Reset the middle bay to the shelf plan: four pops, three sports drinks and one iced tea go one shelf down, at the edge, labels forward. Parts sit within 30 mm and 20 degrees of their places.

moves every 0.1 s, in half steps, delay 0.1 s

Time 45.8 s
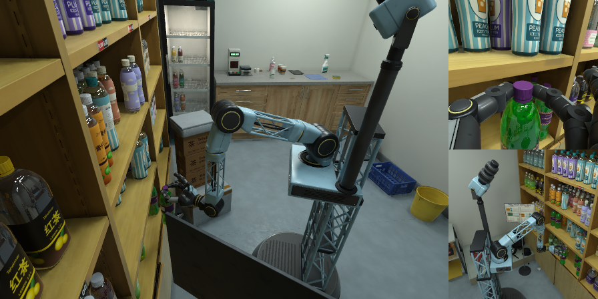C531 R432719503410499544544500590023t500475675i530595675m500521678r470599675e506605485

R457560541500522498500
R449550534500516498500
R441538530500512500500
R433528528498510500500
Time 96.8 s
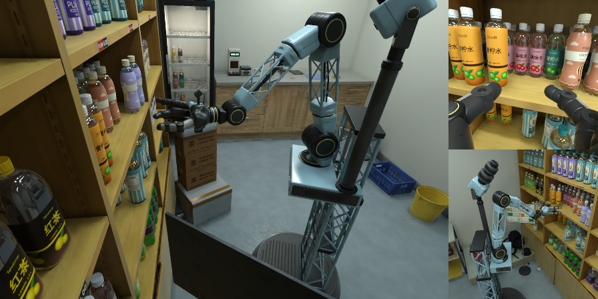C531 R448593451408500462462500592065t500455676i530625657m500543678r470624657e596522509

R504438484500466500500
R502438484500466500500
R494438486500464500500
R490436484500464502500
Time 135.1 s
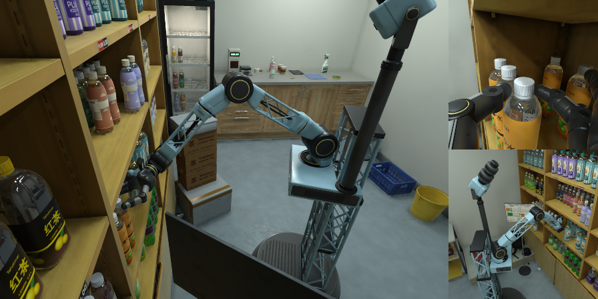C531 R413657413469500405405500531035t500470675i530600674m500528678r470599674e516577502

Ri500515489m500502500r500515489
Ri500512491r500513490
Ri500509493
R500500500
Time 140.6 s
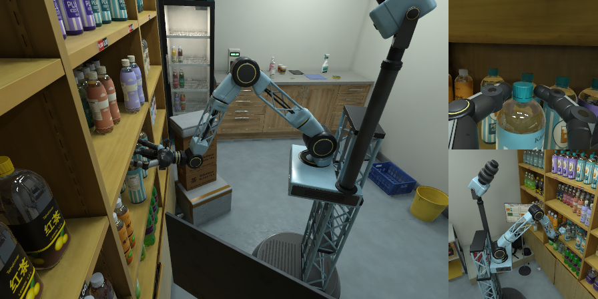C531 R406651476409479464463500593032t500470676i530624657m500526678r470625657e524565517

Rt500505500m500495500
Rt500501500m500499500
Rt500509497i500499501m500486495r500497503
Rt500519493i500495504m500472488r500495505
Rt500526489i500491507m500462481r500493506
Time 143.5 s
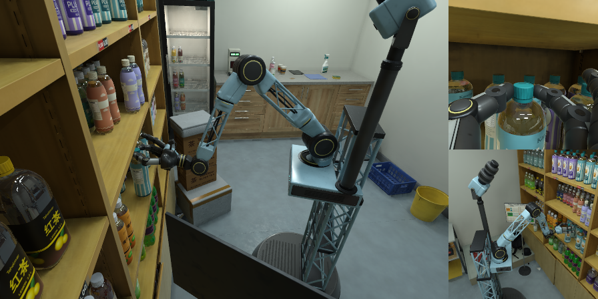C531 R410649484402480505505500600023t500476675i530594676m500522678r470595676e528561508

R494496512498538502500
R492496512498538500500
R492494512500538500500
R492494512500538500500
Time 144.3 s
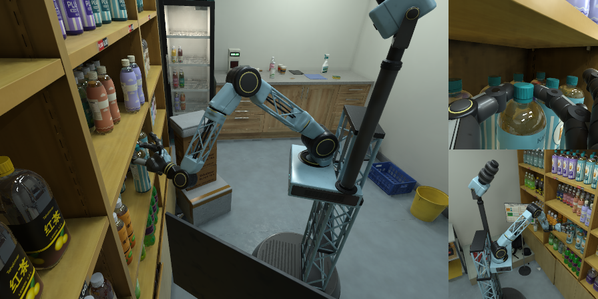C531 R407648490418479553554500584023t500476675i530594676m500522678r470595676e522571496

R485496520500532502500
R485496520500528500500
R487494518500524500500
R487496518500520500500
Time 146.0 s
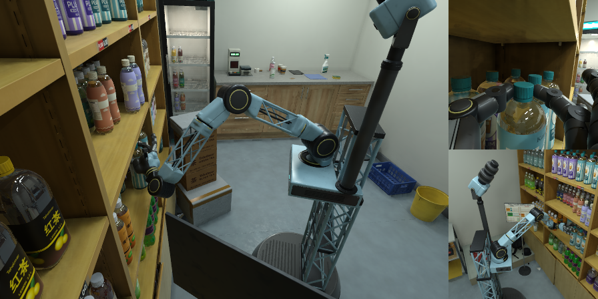C531 R402651498441479578580500560023t500476675i530594676m500522678r470595676e513586491

Rt500499500m500499500
Rm500501500
hold
Rt500500499m500501499
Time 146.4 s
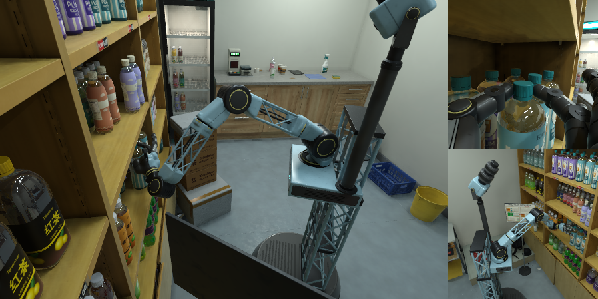C531 R402652498441479578580500560027t500473676i530594676m500524678r470595676e513586491

Rt500498499m500502499
R500498500t500493500i500510495m500508500r500510495
R500498500t500488500i500519489m500510500r500519489
Rt500492500i500520488r500520488
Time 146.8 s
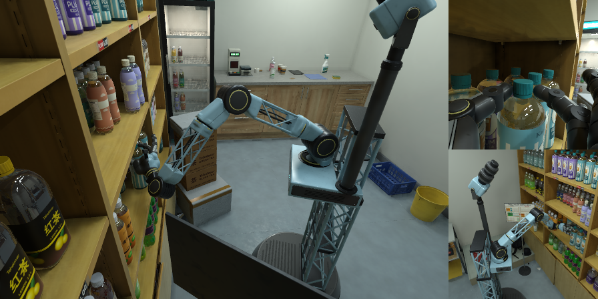C531 R402652498441479578580500560033t500471675i530596675m500527678r470597675e513586491

Rt500496500i500518488m500504500r500518488
R506500494t500499500i500513491m500502500r500511492
R515500482t500496500i500508494m500505500r500507494
R527498471t500492500i500504497m500508500
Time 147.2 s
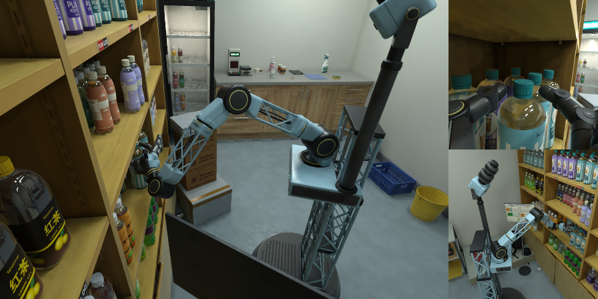C531 R402652498441479578580500560048t500463675i530620661m500534678r470621660e513586491

R537498463t500492500m500508500
R555500470500494500500r500502499
R579500482500486500500i500501499
R598500497500478500500t500498501
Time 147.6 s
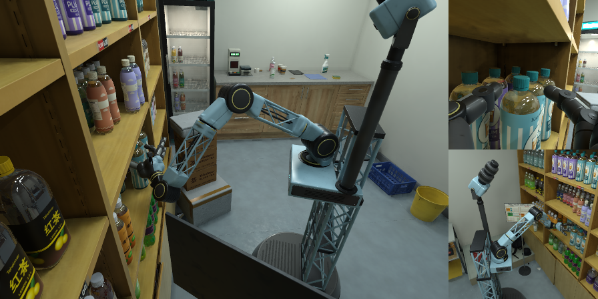C531 R409652491439479577579500562063t500456675i530623658m500542678r470625657e515583488

R610498505500474500500i500502498
R612500509500474500500
R612500511500474500500r500502498
R608500511500474500500
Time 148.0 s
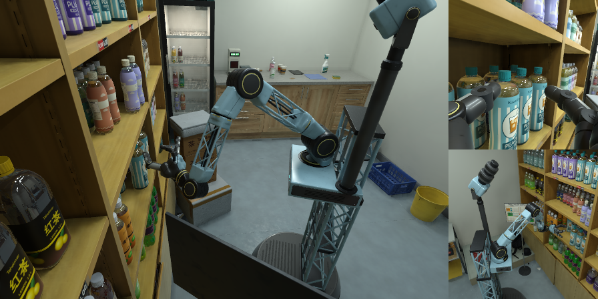C531 R430652491427479565566500575066t500454676i530623659m500543678r470623659e524569492

R602500509500476500500
R584500509500482502500r500503497
R560500506500486502500
R534500505
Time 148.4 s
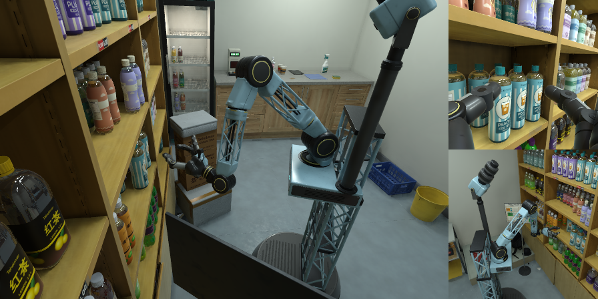C531 R450652492416480551552500586066t500454676i530623659m500543678r470623659e532559495

R516500504500498500500
R504500502
hold
hold
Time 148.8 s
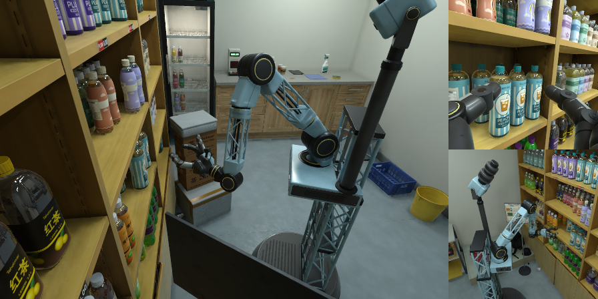C531 R455652492414479548549500587066t500454676i530623659m500543678r470623659e533557495

hold
hold
hold
hold
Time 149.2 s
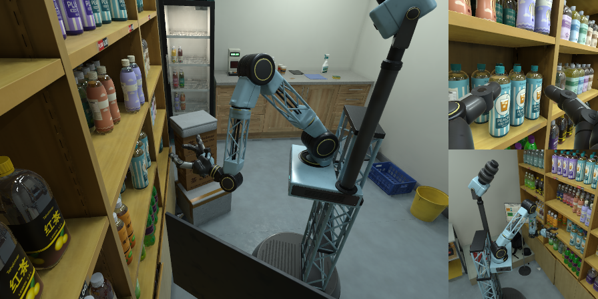C531 R455652492415479548549500587066t500454676i530623659m500543678r470623659e533558495

hold
hold
hold
hold
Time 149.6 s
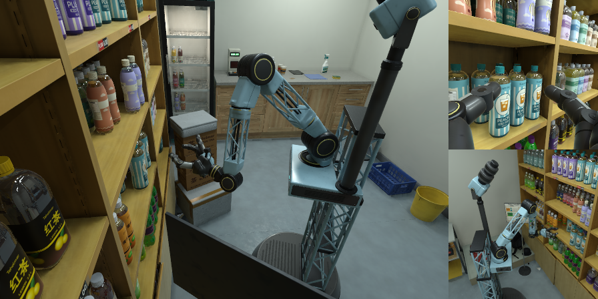C531 R455652492415479548549500587066t500454676i530623659m500543678r470623659e533558495

done
